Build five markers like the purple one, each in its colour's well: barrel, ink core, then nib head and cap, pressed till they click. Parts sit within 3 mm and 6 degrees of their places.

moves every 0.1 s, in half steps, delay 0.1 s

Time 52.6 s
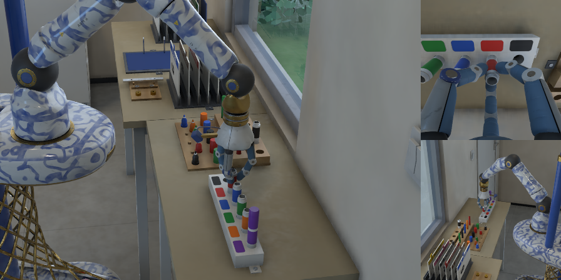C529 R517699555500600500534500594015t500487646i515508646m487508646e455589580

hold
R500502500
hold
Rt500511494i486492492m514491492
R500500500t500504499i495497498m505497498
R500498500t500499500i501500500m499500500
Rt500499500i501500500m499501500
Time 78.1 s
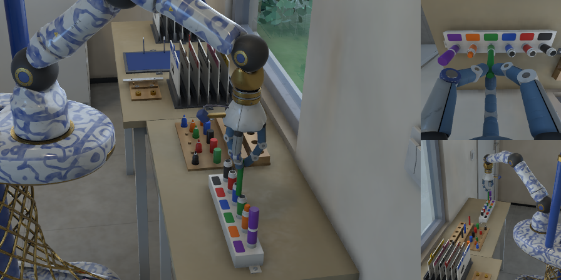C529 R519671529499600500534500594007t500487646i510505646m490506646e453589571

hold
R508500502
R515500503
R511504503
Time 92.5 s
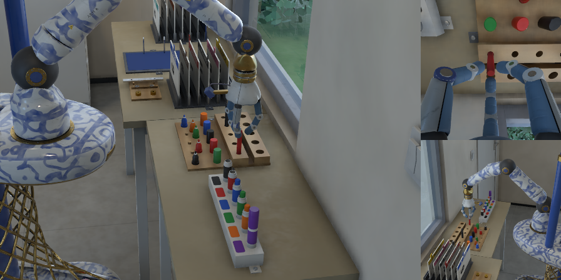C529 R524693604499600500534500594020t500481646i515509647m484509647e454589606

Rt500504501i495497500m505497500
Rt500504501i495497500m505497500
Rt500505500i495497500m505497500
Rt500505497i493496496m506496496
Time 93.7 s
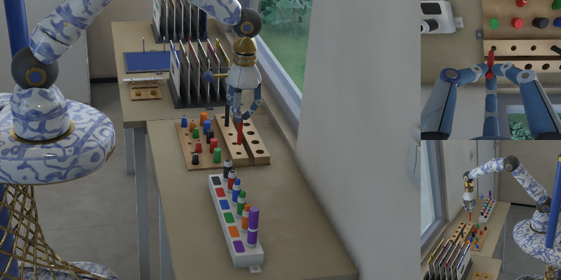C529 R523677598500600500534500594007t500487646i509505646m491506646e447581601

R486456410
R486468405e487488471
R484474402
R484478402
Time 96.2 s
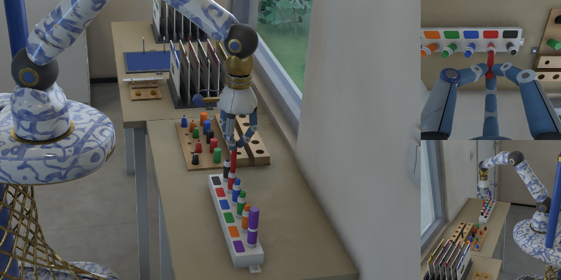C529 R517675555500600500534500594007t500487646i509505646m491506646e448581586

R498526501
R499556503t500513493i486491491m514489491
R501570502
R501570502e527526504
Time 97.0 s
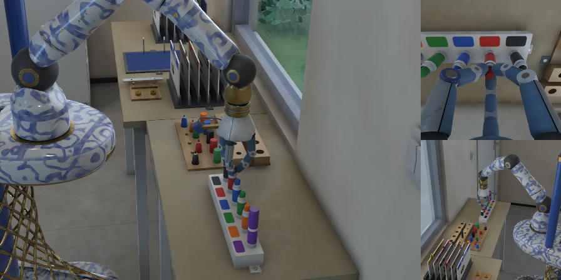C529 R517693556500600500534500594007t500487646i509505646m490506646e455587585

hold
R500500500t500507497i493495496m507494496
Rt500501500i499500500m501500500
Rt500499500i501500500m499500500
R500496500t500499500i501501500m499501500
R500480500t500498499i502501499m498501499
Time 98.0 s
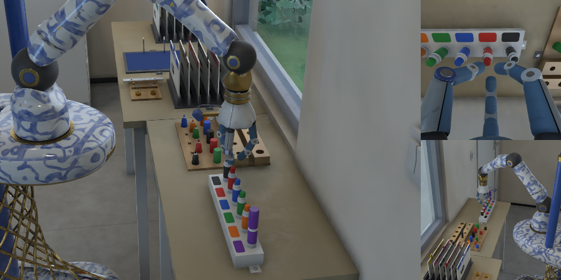C529 R517681559500600500534500594025t500478646i516509646m483510646e449582587

R497462581t500499500
R499482596
R499498600m499500500
R497508601
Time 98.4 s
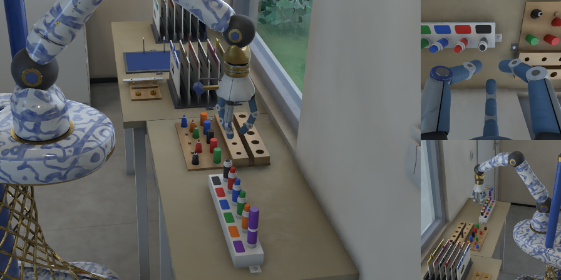C529 R517676576500600499534500594030t500477646i519511646m480512647e446579593

R499508600e494502544
R500508602
R498508603
R497508601
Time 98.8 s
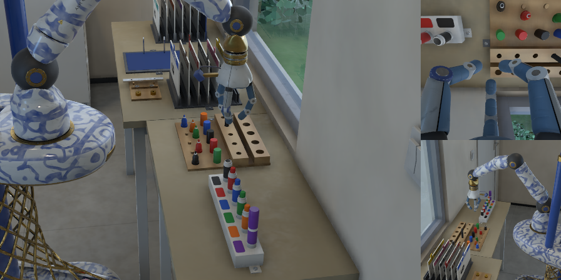C529 R517678599500600499534500594030t500477646i519511647m480512647e444579603

R498508598
R499508600
R499508600
R499508600500500500500
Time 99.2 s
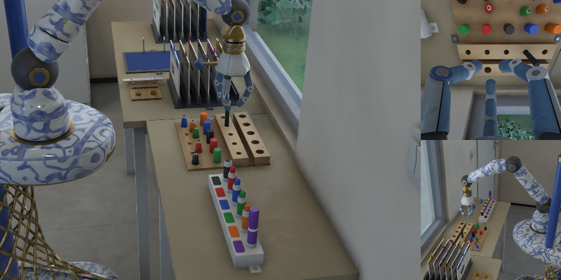C529 R517680622500600500534500594030t500477646i519511647m480512647e444582611

R500510598e503522548
R497522581
R499532557
R499532528
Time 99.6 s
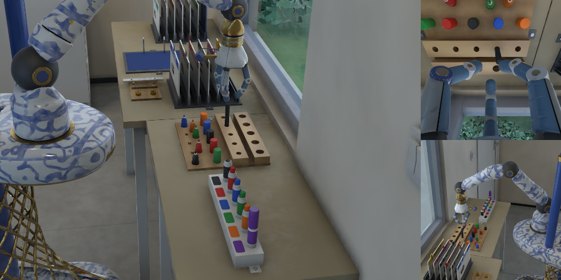C529 R517684641500600499534501594030t500477646i519511647m480512647e446587621

R500526509
R500516500
hold
hold
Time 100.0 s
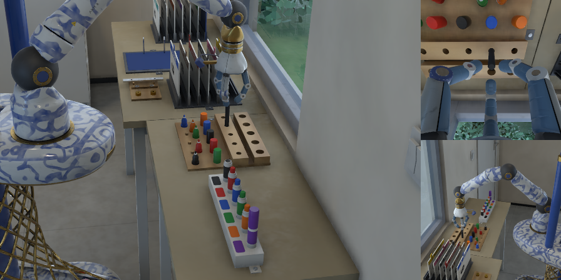C529 R517689643500600500534501594030t500477646i519511647m480512647e447589623

hold
hold
R496510502t500502500i498499500m503498500
R494520501t500505500i496498500m505497500
R498520501
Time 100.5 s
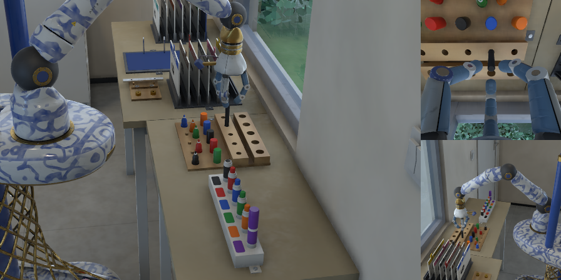C529 R517690644500600500534500594028t500478646i519511647m481511647e447589623

R500516500t500505500i496498500m505497500
R499510498t500505500i496498500m505497500
R499504498i496497500m505497500
Rt500505500i496497500m505497500
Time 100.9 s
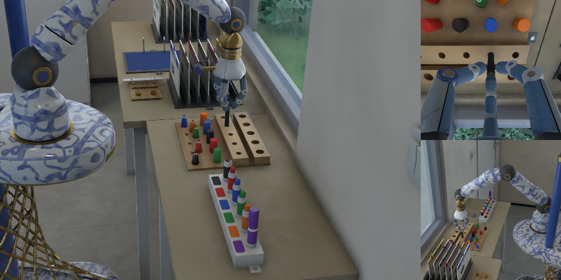C529 R516693644500600500534500594016t500484646i514508647m487508647e448591624

Rt500505500i495497500m505497500
Rt500505500i495498500m505497499
Rt500503498i494497497m507496496
R500498500t500508495i488493492m513493492
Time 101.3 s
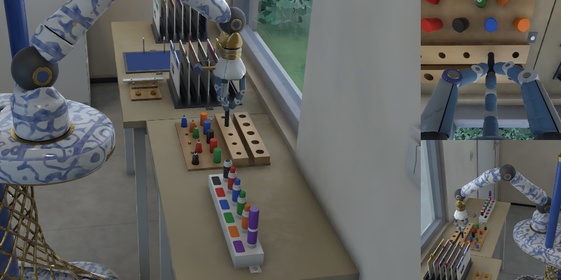C529 R517693644500600500534500594009t500487647i512507648m490506648e448591624

R500486500t500512493i483490488m517490488
R500468500t500512493i484491489m516491489
R500444496
R501426488
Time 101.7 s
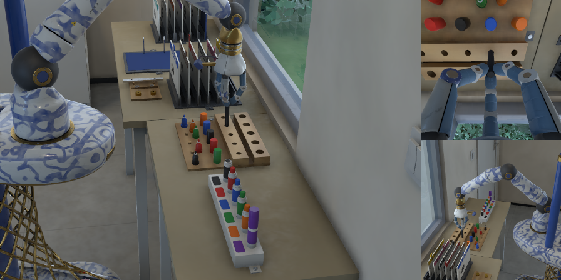C529 R516688644500600500534500594007t500488646i511506646m491505646e447589623

R497424461
R498434431
R497454409
R497474400
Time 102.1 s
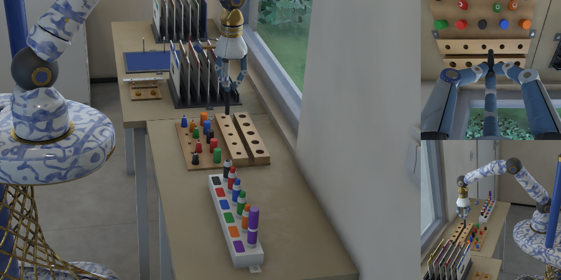C529 R516672630500600500534500594007t500488646i511506646m491505646e441580614

R497484395e489480463
R498486393e490484464
R498486393e494486463
R498486393500500500500e496490462
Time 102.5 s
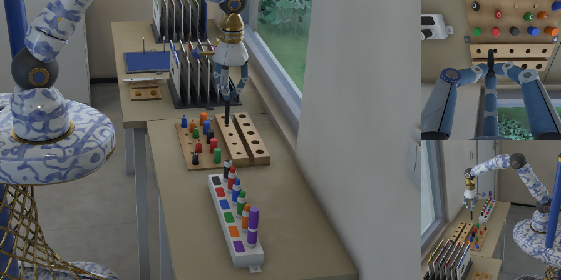C529 R515669606500600500534500594007t500488646i511506646m491505646e439576605

R496486394e498492462
R497486395e499494464
R497486395e505498466
R498488397
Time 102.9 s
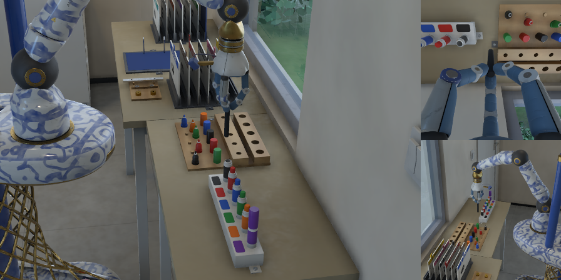C529 R514666585500600500534500594007t500488646i511506646m491505646e438575599

R499502412i485490490m515492490
R498518433
R499526464
R499526489
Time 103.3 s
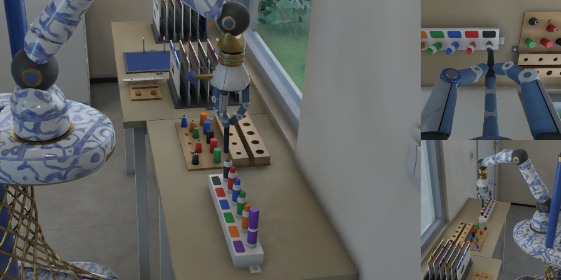C529 R513668568500600500534500594007t500487646i511506646m491505646e441576592

R498516501500500500500
hold
R500500500
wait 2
R505500502
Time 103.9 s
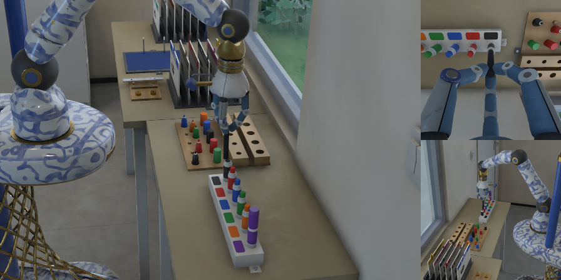C529 R513671567500600500534500594007t500487646i511506646m491505646e442577591

R511502503
R508504502
R503506501
R500508500
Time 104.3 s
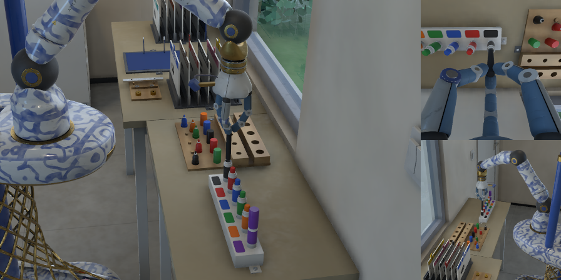C529 R515672568500600500534500594007t500487646i511506646m491505646e443578592

R500510500
R498510501
R498510501
R500506500
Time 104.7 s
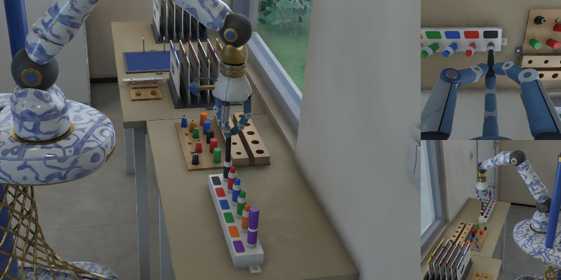C529 R514674568500600500534500594007t500487646i511506646m491505646e444578592

hold
hold
R500526500
R503556501
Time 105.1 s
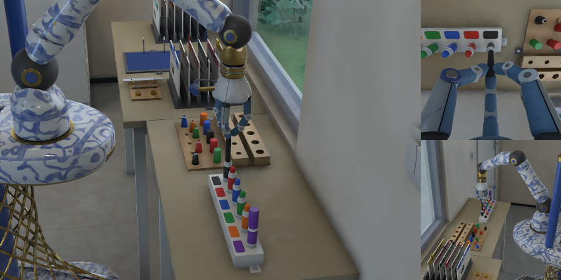C529 R515675568500600500534500594007t500487646i511506646m491505646e444578592

R503572501i485490490m514493491
R500574500
R500554500
R500530500e514512506
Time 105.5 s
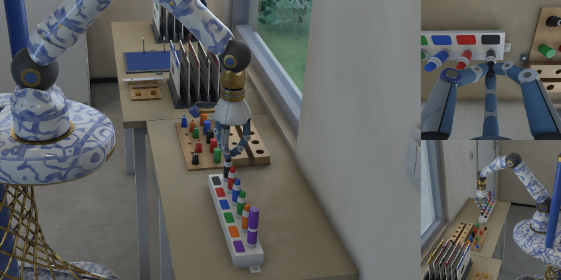C529 R515691568500600500534500594007t500488646i511505646m491505646e450583591

R500512500
hold
hold
Rt500509496i489492493m511494494
R500498500t500503499i496497498m504498498
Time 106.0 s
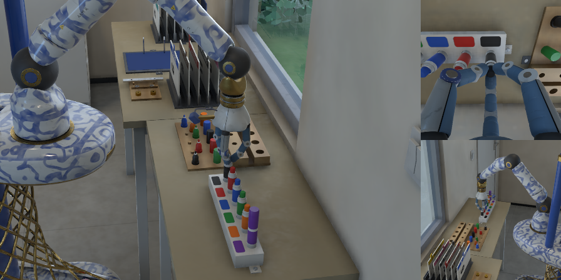C529 R515693568500600500534500594007t500487646i511505646m491505646e452584592

Rt500499500i501500500m499500500
R500496500t500499500i501501500m499501500
R500482500500504500500t500498499i501501499m499501499
R497466504500506500500t500498499i501501499m498501499
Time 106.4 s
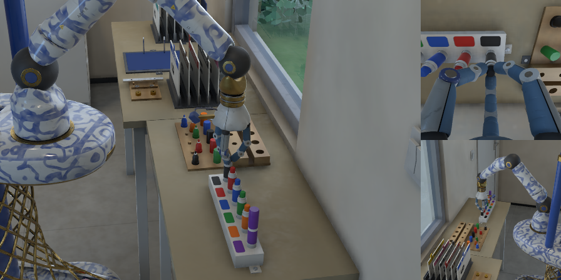C529 R515691568500600500535500593012t500485646i513507646m490506647e451584592

R489460526500506500500t500494500i505503500m494504500
R479464554500508500500t500489501i509506501m489506501
R472478576500510500500t500492501m490506501
R467494588500510500500t500495500
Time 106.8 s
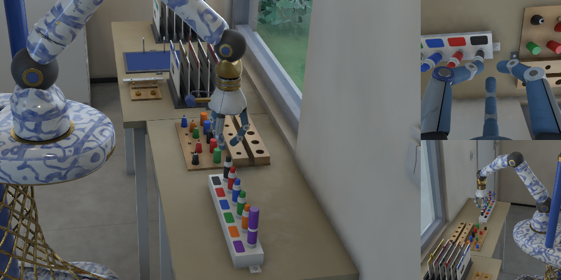C529 R512684576501600500540500592027t500477646i519510647m483510647e446580595

R466504590499510503500
R465508591499508503500
R465510591500508500500
R465512591500510500500
